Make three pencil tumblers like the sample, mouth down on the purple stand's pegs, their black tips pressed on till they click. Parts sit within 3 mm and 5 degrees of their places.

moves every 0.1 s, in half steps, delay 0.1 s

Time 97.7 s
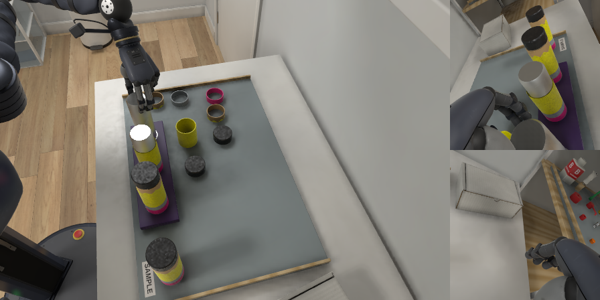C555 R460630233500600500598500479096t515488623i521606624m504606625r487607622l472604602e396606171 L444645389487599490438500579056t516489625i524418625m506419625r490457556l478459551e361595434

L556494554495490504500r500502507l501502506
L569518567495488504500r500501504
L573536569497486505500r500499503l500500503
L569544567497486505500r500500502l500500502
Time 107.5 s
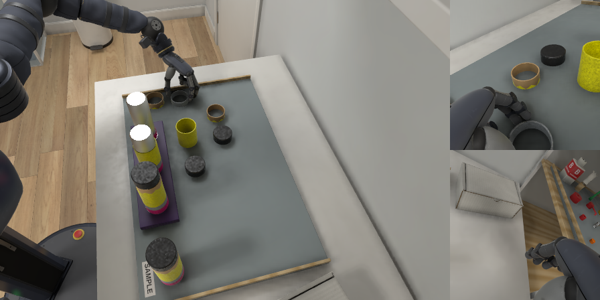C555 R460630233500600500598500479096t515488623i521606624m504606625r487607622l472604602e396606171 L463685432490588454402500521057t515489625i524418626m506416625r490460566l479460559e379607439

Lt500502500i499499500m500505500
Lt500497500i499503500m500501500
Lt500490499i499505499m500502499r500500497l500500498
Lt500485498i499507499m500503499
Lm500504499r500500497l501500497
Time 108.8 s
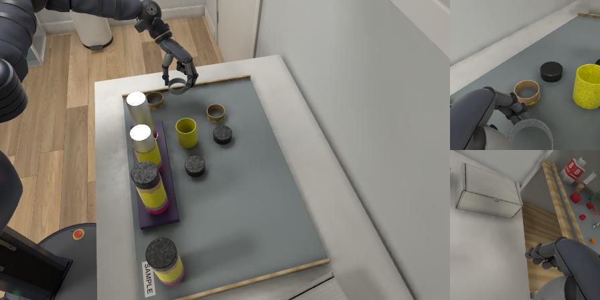C555 R460630233500600500598500479096t515488623i521606624m504606625r487607622l472604602e396606171 L463669431490589455403500522053t515488624i524420625m507419625r490459558l479460553e373603438

L482406461499514502500
L479414447500516500500
L474420436498518499500r500498499l500499499
L467432428497518501500
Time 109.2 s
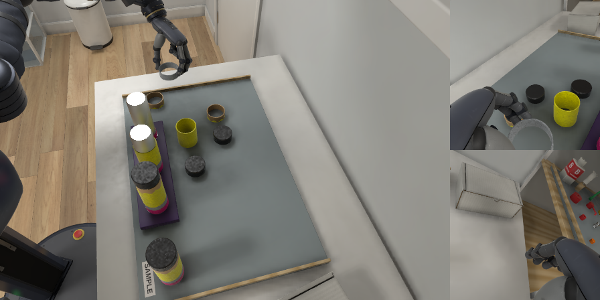C555 R460630233500600500598500479096t515488623i521606624m504606625r487607622l472604602e396606171 L459648423484589457406500533053t515488625i524419625m507419625r490459556l478459551e368599437

L465444420499516502500
L462456413500516500500
L460468409498516499500
L461488415497514501500
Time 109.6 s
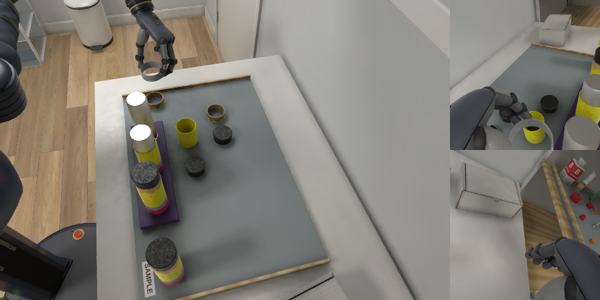C555 R460630233500600500598500479096t515488623i521606624m504606625r487607622l472604602e396606171 L451635405479589459411499545053t515488625i524419625m507419625r490457556l478458551e362596435

L467506425497510501500
L480518450497508501500
L490524478
L499516494
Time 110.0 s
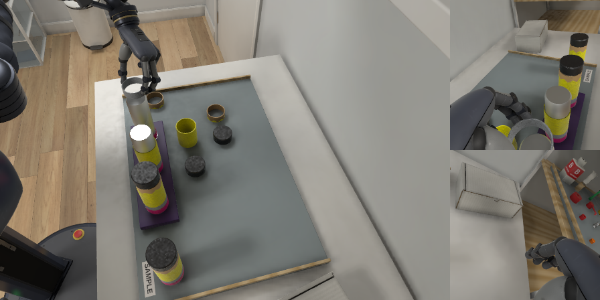C555 R460630233500600500598500479096t515488623i521606624m504606625r487607622l472604602e396606171 L444635389475588460415500552053t515488625i524419625m507419625r490457556l478458551e358596434

L500506500500500500500
hold
hold
L500508500502500501500
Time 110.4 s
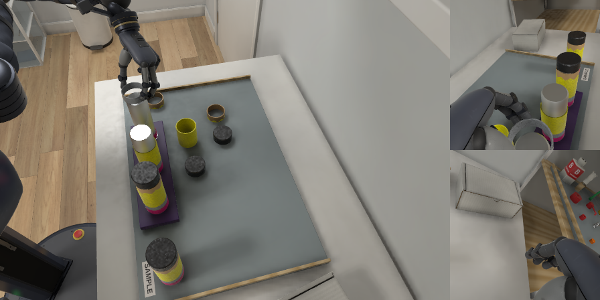C555 R460630233500600500598500479096t515488623i521606624m504606625r487607622l472604602e396606171 L443637389475588460415500553053t515488625i524419625m507419625r490457556l478458551e358596434

L502520501504500500500e506504501
L502530501504500500500e503506502
L500536500
L499554502496500502500
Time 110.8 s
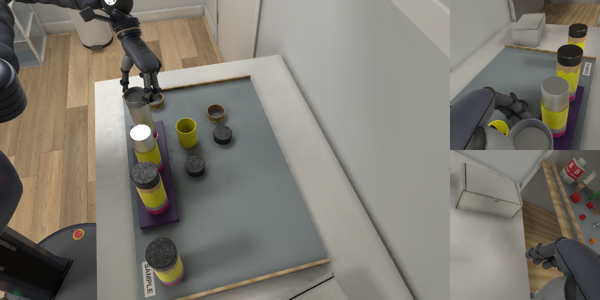C555 R460630233500600500598500479096t515488623i521606624m504606625r487607622l472604602e396606171 L444642389474589462415498553053t515488625i524419625m507419625r490457556l478458551e359597434

L499572502492500505500
L502584501492500505500
L502588501492500505500
L501586503495500504500
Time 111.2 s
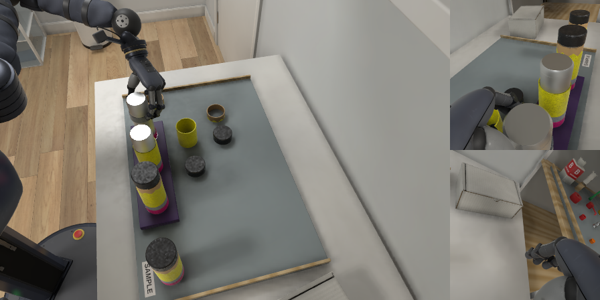C555 R460630233500600500598500479096t515488623i521606624m504606625r487607622l472604602e396606171 L444659389471586458415498553053t515488625i524419625m507419625r490457556l478458551e362598435

L500578500
L500556500
L500534500
L500516500
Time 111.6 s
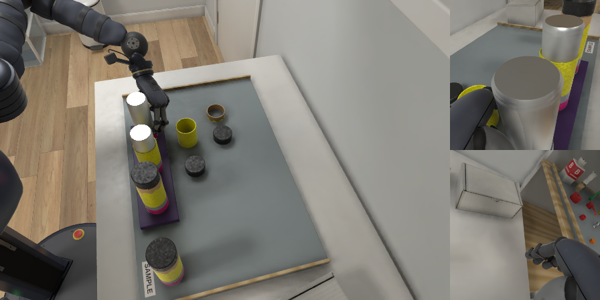C555 R460630233500600500598500479096t515488623i521606624m504606625r487607622l472604602e396606171 L444673389470585456415498553053t515488625i524419625m507419625r490457556l478458551e367601437

hold
hold
Lt501489499i499506500m500504500
L500502500t500496500i500502500m500501500
Lt500501500i500499500m500499500
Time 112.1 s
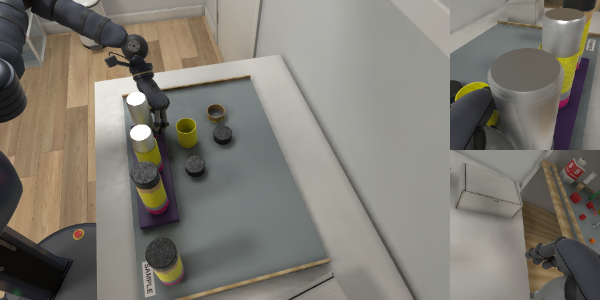C555 R460630233500600500598500479096t515488623i521606624m504606625r487607622l472604602e396606171 L444675389470585456415498553053t516488625i524419625m507419625r490457556l478458551e368601437

L499498502t500502500i500498500m500498500
L505494508t500503500i500497500m500497500
L510488518t500504500i500496500m500496500
L521478534t500505500i500495500m500495500r500502504l500502504
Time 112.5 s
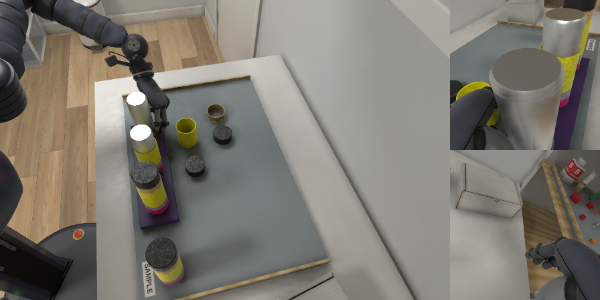C555 R460630233500600500598500479096t515488623i521606624m504606625r487607622l472604602e396606171 L444674390470585456415497553058t516490625i524417625m507417625r490457556l478458551e368601437

L531470548500498500500i499496500r500501504l500501503
L545466542501494498500r500502507l501502505
L556466528502492497500t499500500r500500504l501500503
L568472500505488496500r500500503l500500503
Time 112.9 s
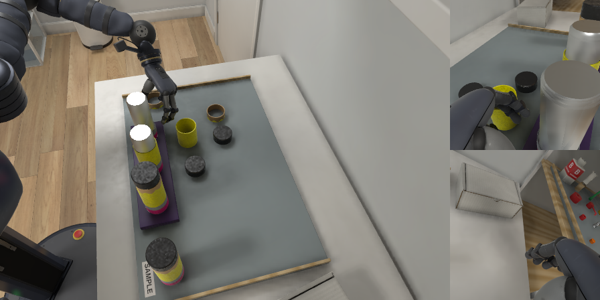C555 R460630233500600500598500479096t515488623i521606624m504606625r487607622l472604602e396606171 L451668398472585456414498551067t516495625i524412625m507412625r490459560l478460554e371602438

L578480473505484496500r500500502l500500502
L572490460505484496500r500500502
L561496458505486496500r500500502l500500501
L541502469502490497500l500500501
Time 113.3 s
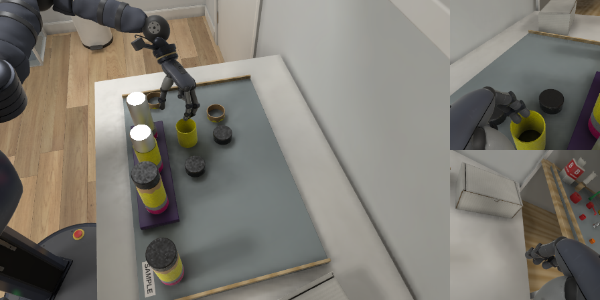C555 R460630233500600500598500479096t515488623i521606624m504606625r487607622l472604602e396606171 L467664395479587456409499542067t515494625i524412625m507412625r490459564l478460558e380603439

L522508480r500501501
L508506491501498498500
Ll501500501
hold
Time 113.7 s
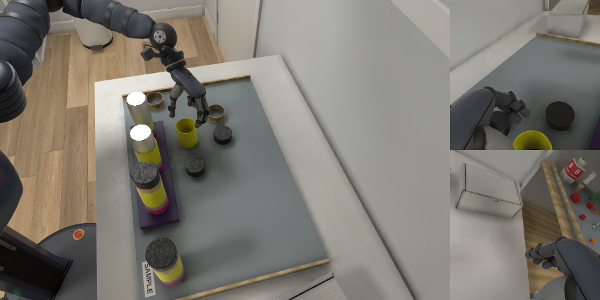C555 R460630233500600500598500479096t515488623i521606624m504606625r487607622l472604602e396606171 L473665390482588457407500538067t515494625i524412625m507412625r490460566l478460559e386603439

Ll501501501
L499502502
L499510502
L500518500
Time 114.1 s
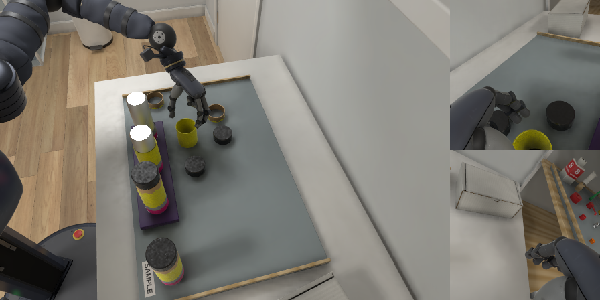C555 R460630233500600500598500479096t515488623i521606624m504606625r487607622l472604602e396606171 L473665390482588457407500537067t515494625i524412625m507412625r490460566l479461560e386603439

L500530500
L500540500t500497500i500504500m500504501
L500534500t500490500i500505500m500505501
L500522500i500505500m500505500
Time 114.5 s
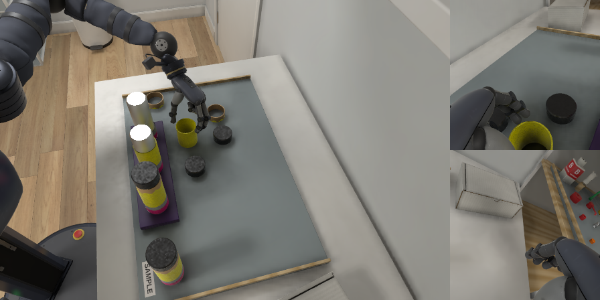C555 R460630233500600500598500479096t515488623i521606624m504606625r487607622l472604602e396606171 L473672390482588457407500538063t515493625i524414625m507414625r490460566l479461560e387604439

L500510500t500497500i500505500m500505500
Lt500502500i500505500m500501500
Lt500497500i500501500m499502500
Lt501490499i500502500m499503499r500500498l500500498
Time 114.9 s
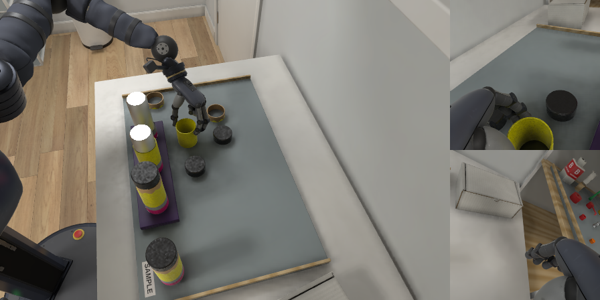C555 R460630233500600500598500479096t515488623i521606624m504606625r487607622l472604602e396606171 L473674390482588457407500537056t515490625i524419625m507418626r490460566l479461560e388604439

Lt501485499i500504500m500506499r500500497
Lr500500497l501500497
L500498500t500487498i499507499m500508498r500500497
L500486500r500500497l501499497
L500468500r500500497
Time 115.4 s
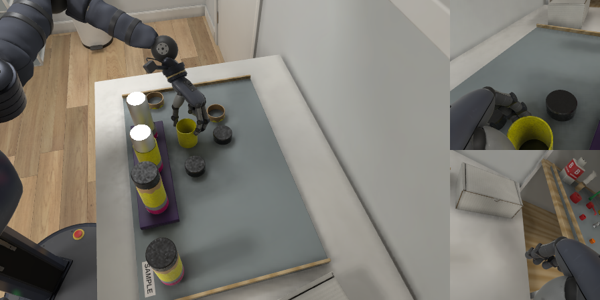C555 R460630233500600500598500479096t515488623i521606624m504606625r487607622l472604602e396606171 L473674390482588457407500537053t515486625i524418625m506418625r490460563l479461557e388604439

L500440500m500507499r500500497l500500498
L498416499r500499497l500500498e474500500
L498402499
L500394500
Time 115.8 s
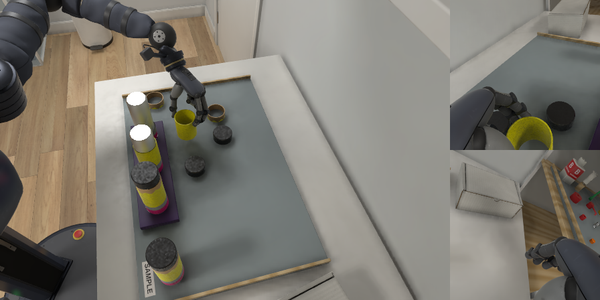C555 R460631233500600500598500479096t515488623i521606624m504606625r487607622l472604602e396606171 L473662390482589457407500537053t515487624i524419625m506419625r490460559l479460554e385603439

L496392500500504500500r499499498l500499498
L489394498500508500500
L476398497497510501500
L457406497497512501500r500498499l500499499
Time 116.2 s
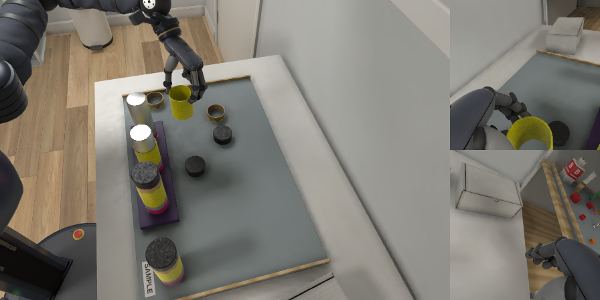C555 R460630233500600500598500479096t515488623i521606624m504606625r487607622l472604602e396606171 L472638390482589458408500540053t515487624i524419625m506419625r490459557l479459552e382603439

L433428498500514500500
L413452496500514500500e447508495
L406482496499512502500e431508490
L413506496499510502500e424506486
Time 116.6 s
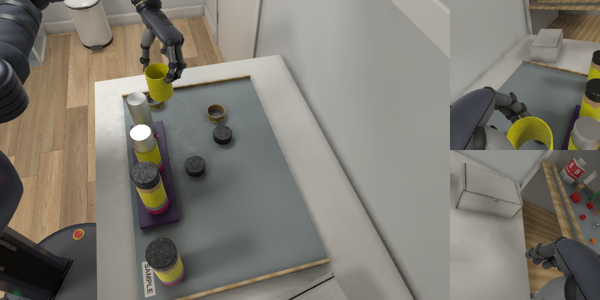C555 R460630233500600500598500479096t515488623i521606624m504606625r487607622l472604602e396606171 L458622389478589459412500548053t515487624i524419625m506419625r490457556l478458551e374603438

L438518497
L466520498500504500500
L487512499
hold
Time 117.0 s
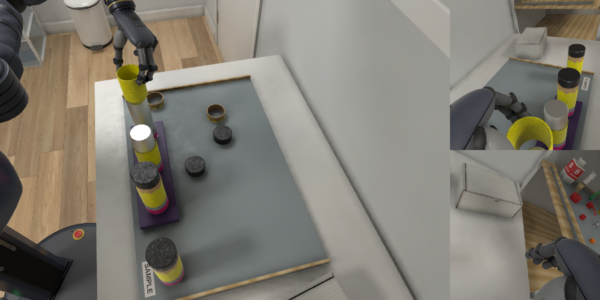C555 R460630233500600500598500479096t515488623i521606624m504606625r487607622l472604602e396606171 L444625389476589460415500553053t515487624i524419625m506419625r490457556l478458551e361604435

L502500501499500502500
hold
L500502500
L500512500
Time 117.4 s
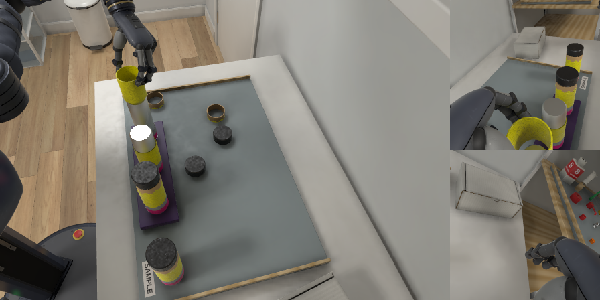C555 R460630233500600500598500479096t515488623i521606624m504606625r487607622l472604602e396606171 L443625389475588460415500553053t515487624i524419625m506419625r490457556l478458551e361604435

L499524502
L499534502
L500546500
L500566500501500498500
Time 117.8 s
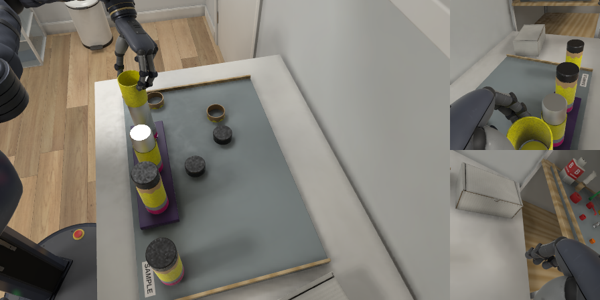C555 R460630233500600500598500479096t515488623i521606624m504606625r487607622l472604602e396606171 L443630389475588460415500553053t515487624i524419625m506419625r490457556l478458551e360605435

L500584500
L500592500
L500590500
L500568500
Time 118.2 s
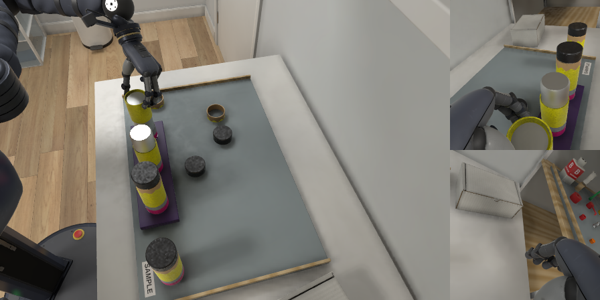C555 R460630233500600500598500479096t515488623i521606624m504606625r487607622l472604602e396606171 L443647389475588460415500553053t515487624i524419625m506419625r490457556l478458551e358605434

L500542500
L500518500
hold
hold
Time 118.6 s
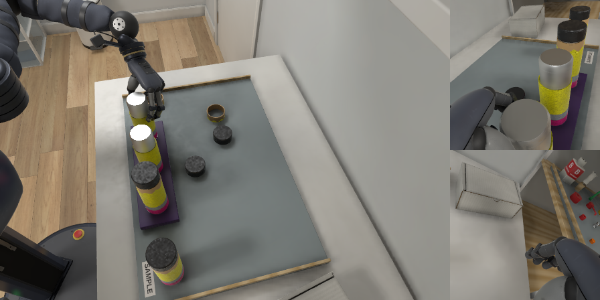C555 R460630233500600500598500479096t515488623i521606624m504606625r487607622l472604602e396606171 L443658389475588460415500553053t515487624i524419625m506419625r490457556l478458551e359605435

L499502502t501493500i500503500m500503500
Lt501500500i500501500m500501500
Lt500502500i500499500m500499500
L500500500t499502500i500497500m500497500
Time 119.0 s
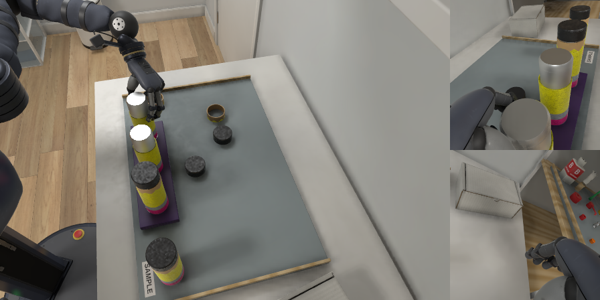C555 R460630233500600500598500479096t515488623i521606624m504606625r487607622l472604602e396606171 L443658389476589460415500553055t516488624i524418625m506418625r490457556l478458551e359605435

L505494508t499503500i500496500m500496500
L512486519t499506500i500494500m500494500r500501502l500501501e508508503
L521478534500496500500t500505500i500496500m500496500r500503503l501502505e510508504
L527474547500492500500r500502506l500501504e510502504
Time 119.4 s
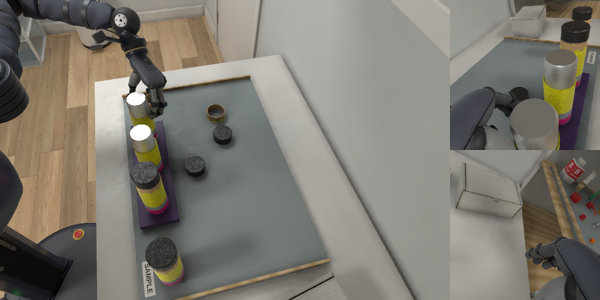C555 R460631233500600500598500479096t515488623i521606624m504606625r487607622l472604602e396606171 L445656392476589460415500553065t515493624i524412625m506413625r490458557l478459551e359606435

L518490554500488500500r500501504l500501503e502502501
L504512559500486500500l501501504
L491534567500482500500r500500502l501501504
L484550575500478500500r500500502
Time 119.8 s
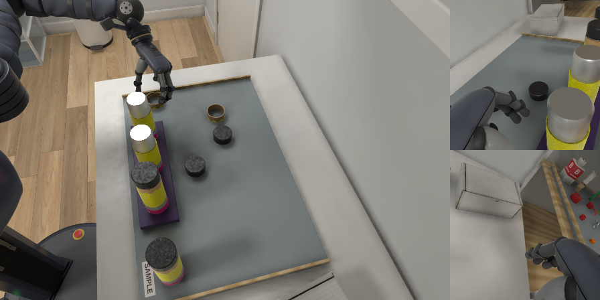C555 R460630233500600500598500479096t515488623i521606624m504606625r487607622l472604602e396606171 L448656404480588458410500544068t515495624i524412625m506412625r490460562l479461557e360607435

L480558577500476500500r500500502
L480560574500476500500r500500502l500500501
L482556567500480500500r500500502
L483552558502484501500r500500502
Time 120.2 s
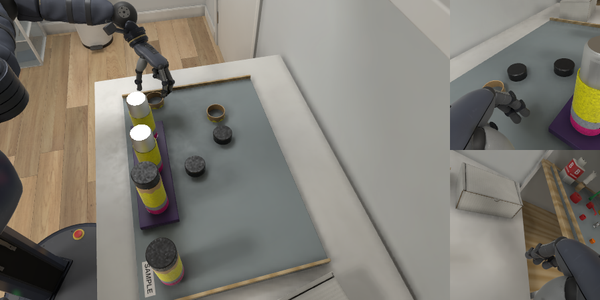C555 R460630233500600500598500479096t515488623i521606624m504606625r487607622l472604602e396606171 L444669421487588454404500527068t515495624i524412625m506412625r490460565l479461559e354609433

L487540539502490501500
L493524519500494500500
L497512508
hold
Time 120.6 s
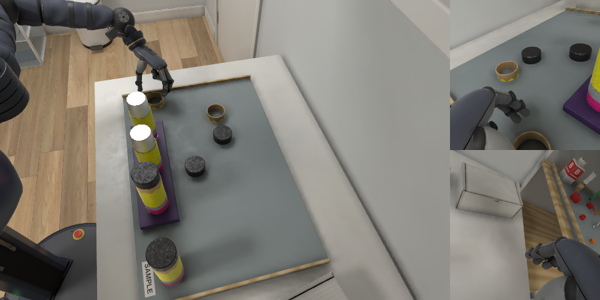C555 R460630233500600500598500479096t515488623i521606624m504606625r487607622l472604602e396606171 L442676428490588453402500520068t515495624i524412625m506412625r490460566l478461559e353612432

hold
hold
L501508498
L501518498
L500530500
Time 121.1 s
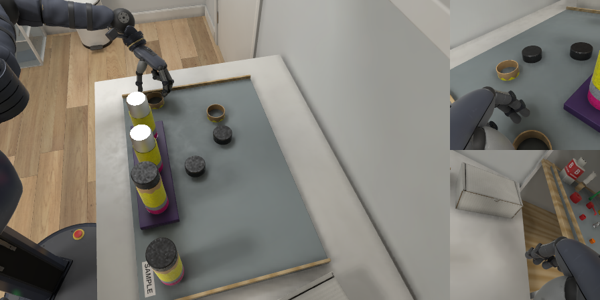C555 R460630233500600500598500479096t515488623i521606624m504606625r487607622l472604602e396606171 L442677428490588454402500520068t515495624i524412625m506412625r490460566l478461559e353612433

L500538500t500496500i500505500m500504500
L500534500t500490500i500506500m500505500
L500522500t500495500i500506500m500505500
L500510500t500496500i500505500m500505500
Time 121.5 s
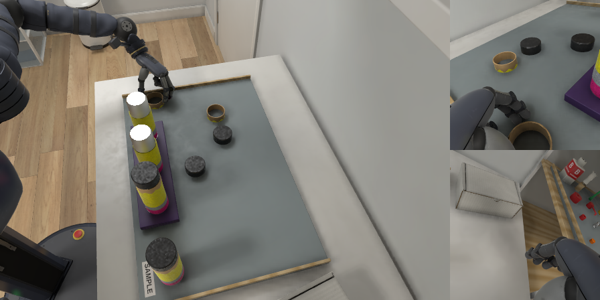C555 R460630233500600500598500479096t515488623i521606624m504606625r487607622l472604602e396606171 L442684428490588454402500521060t515491624i524416625m506415625r490460566l478461559e355615433

Lt500501500i500505500m500505500
Lt500497500i500501500m500501500
Lt500490499i499502500m500501499r500500498l501499498
Lt501485499i499504500m500503499r500500497
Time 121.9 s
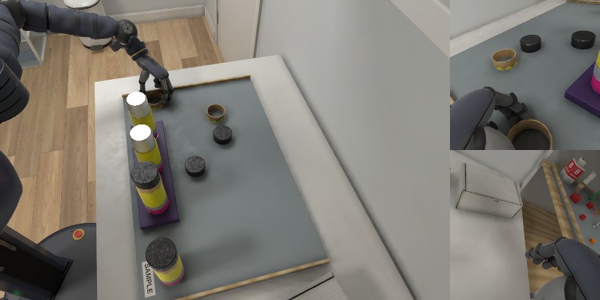C555 R460630233500600500598500479096t515488623i521606624m504606625r487607622l472604602e396606171 L442686428490588454402500520055t515490624i524420625m506419625r490460566l478461559e355615433

Lm500505499r500500497l501500497
L500498500t501487498i500508499m500508499r500500497l500500497
L500488500r500500497
L500474500r500500497l500500498
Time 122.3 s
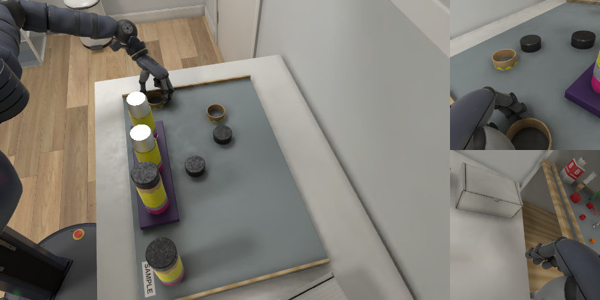C555 R460630233500600500598500479096t515488623i521606624m504606625r487607622l472604602e396606171 L442685428490588454402500520053t515486624i524419625m506418625r490460562l479461556e355615433

L500450500502502501500i499507500r500500497l501499498
L498426499502504501500
L499410494500506500500m500506499r500499497l500499498
L502404489498506499500
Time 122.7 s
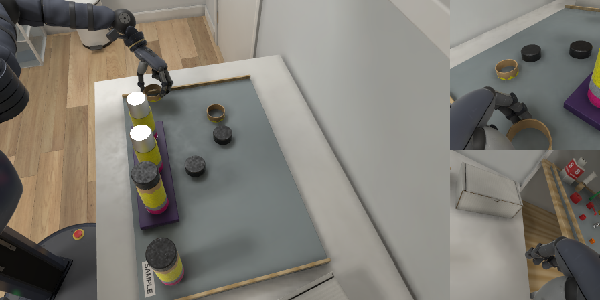C555 R460630233500600500598500479096t515488623i521606624m504606625r487607622l472604602e396606171 L442675429489588455402499522053t515487624i524420625m506419625r490460559l479460553e353611433

L501404479500506500500
L501406468500508500500r499499499l500499499
L502412454497508501500
L502418444497508501500
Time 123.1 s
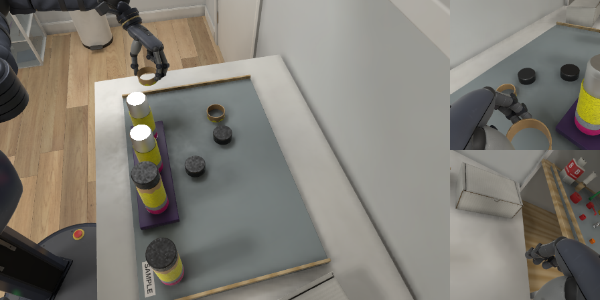C555 R460630233500600500598500479096t515488623i521606624m504606625r487607622l472604602e396606171 L442654424488589456404500527053t515487624i524420626m506419625r490459557l478459552e351605431

L503428434500508500500t500486499r500498499
L504436425500508500500
L502448417500508500500
L501464411497506501500
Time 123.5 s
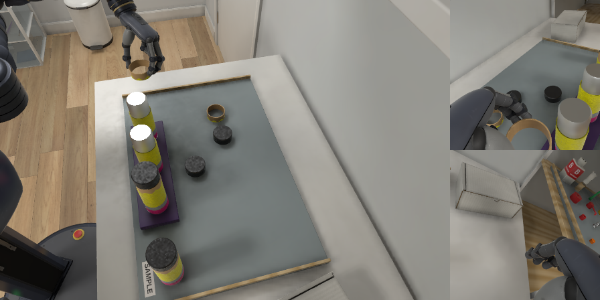C555 R460630233500600500598500479096t515488623i521606624m504606625r487607622l472604602e396606171 L443637410485589456405500532053t515487624i524420626m506419625r490457556l478458551e350601431

L502488414497506501500
L503506424
L502518452498502499500
L501522479498502499500
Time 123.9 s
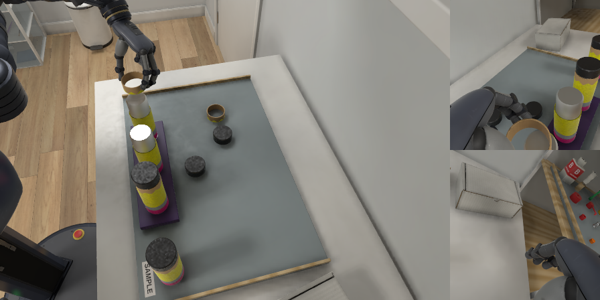C555 R460630233500600500598500479096t515488623i521606624m504606625r487607622l472604602e396606171 L443633391482588457407499537053t515487624i524420626m506419625r490457556l478458551e352599431

L500516496
hold
hold
hold
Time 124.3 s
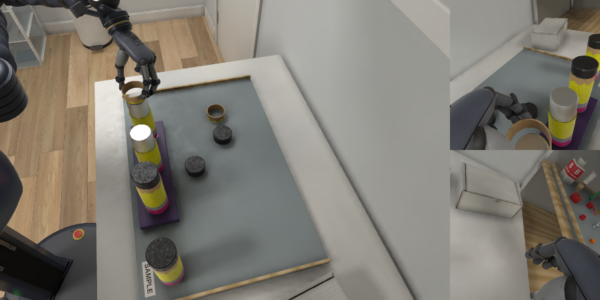C555 R460630233500600500598500479096t515488623i521606624m504606625r487607622l472604602e396606171 L443637389482588456407500537053t515487624i524420626m506419625r490457556l478458551e352599432

L500506500499500502500
L500516500497500505500
L500524500t502486498
L500532500e499512502
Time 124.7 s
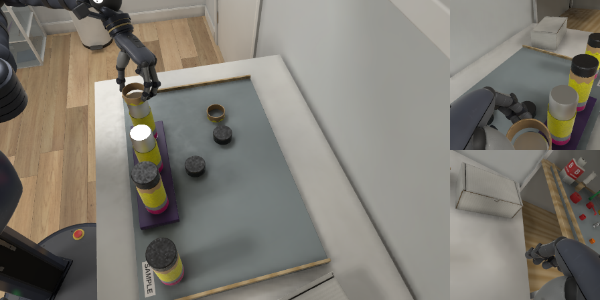C555 R460630233500600500598500479096t515488623i521606624m504606625r487607622l472604602e396606171 L443639388481587455407499537053t515487624i524420626m506419625r490457556l478458551e352599432

L498542499e502514501
L498550499e504504500
L499542502
L500528500
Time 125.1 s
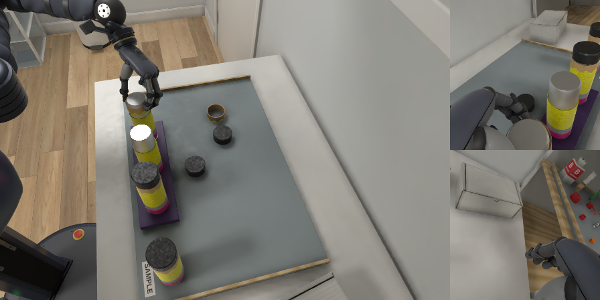C555 R460630233500600500598500479096t515488623i521606624m504606625r487607622l472604602e396606171 L443649388480587455407498538053t516487624i524420626m506419625r490457556l478458551e353601432

L500514500
hold
hold
L500502500t500490499i500505499m500505499
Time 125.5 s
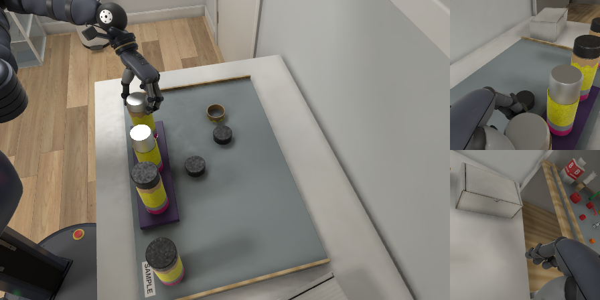C555 R460630233500600500598500479096t515488623i521606624m504606625r487607622l472604602e396606171 L443651388481587455407499537053t516487624i524420626m507419625r490457556l478458551e353601432

Lt500497500i500502500m500502500
Lt500501500i500499500m500499500
L501498503t500502500i500498500m500498500
L504492512t500503500i500496500m500497500
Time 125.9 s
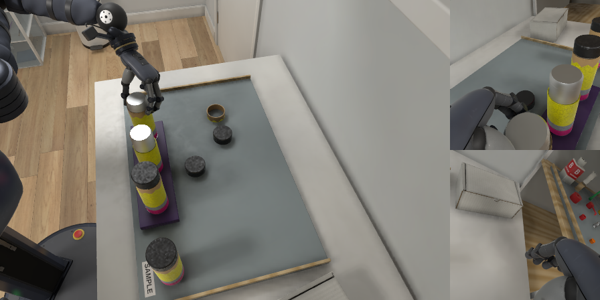C555 R460630233500600500598500479096t515488623i521606624m504606625r487607622l472604602e396606171 L443651388481587455407499537056t515489624i524419625m507418625r490457556l478458551e353601432

L510486525t500504500i500496500m500496500
L517476541504506498500t500505500i499495500m500495500r500502503l501502502
L529472548509510496500r500501503l501503503
L552496530513514494500r500502506l500502506
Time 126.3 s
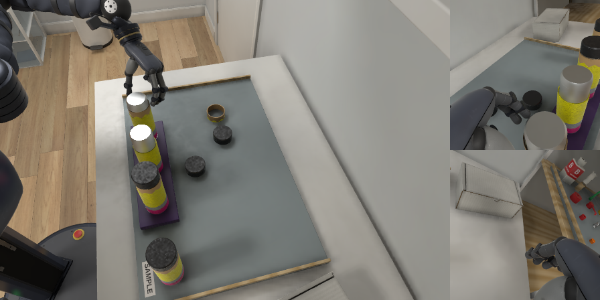C555 R460630233500600500598500479096t515488623i521606624m504606625r487607622l472604602e396606171 L446647396480588458408499540066t515494624i524413625m507413625r490458558l479460552e355601433

L576524507517520492500i500499500r500501504
L590542492519524488500l500500503
L595550488521524485500r500500502l501500502
L592550484522526483500r500500502
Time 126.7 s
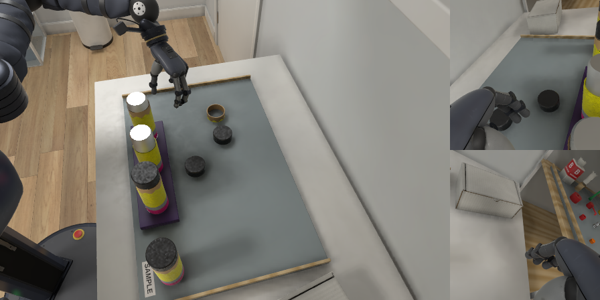C555 R460630233500600500598500479096t515488623i521606624m504606625r487607622l472604602e396606171 L463653398481594472416499554068t515495624i523412625m507412625r490459562l478461558e372603438

L590550483522526483500r500500502l500500502
L592554484521526482500r500500502l500500501
L592554484519526481500
L587554486516524482500
